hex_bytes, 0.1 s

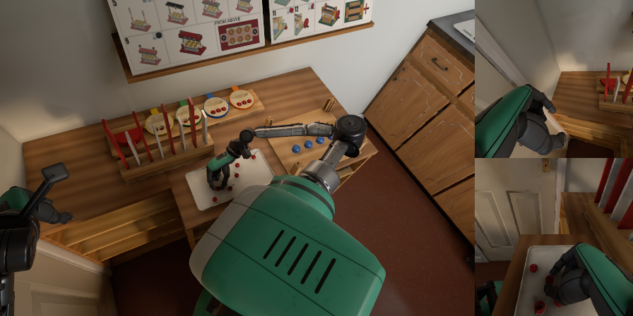R 11 903 402, 5 83 -56, -100 0 -9, 6, tips 15 32 125, 15 63 126, 6 43 74, -10 40 66, -22 39 60. L -301 521 173, 14 96 25, 87 0 -49, 23, tips 14 -20 124, 15 -73 125, 6 -43 74, -10 -40 66, -22 -39 59. Base. Camera 923, 8 86 50, 100 -9 0

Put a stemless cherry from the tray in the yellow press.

800800800800800800FFF8078257FA8067DA7FA8057FE7EF8008007ED80880C7EC800800800800800800C33800800800800800800800800800800800800800800800800800800
